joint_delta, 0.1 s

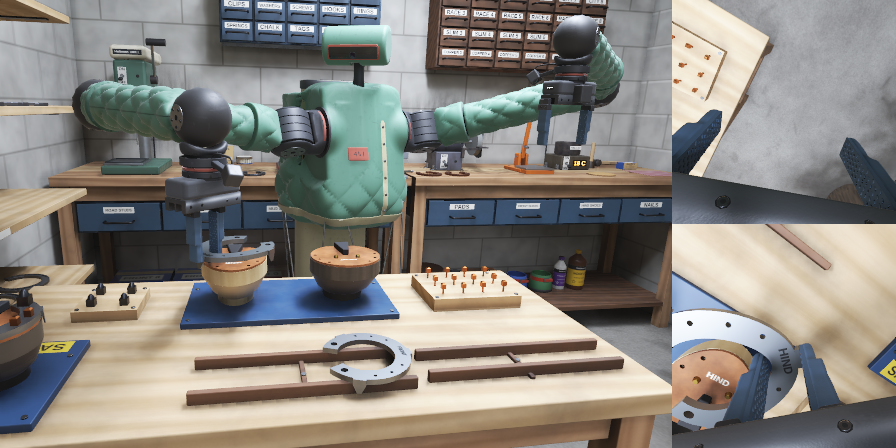R joints 119 74 -118 95 -83 89 -11, 732 -625 969, 0 -1 -100, 51 -86 1, 30. L joints 111 42 -92 104 -72 98 -117, 734 147 1141, 0 0 -100, 0 100 0, 110. Torso joints 571. Base. Camera 1479 -758 1198, -87 42 -24, 43 90 2

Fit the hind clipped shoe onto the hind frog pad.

R501516510545500504329470 L500500500501499499500500 B500500500
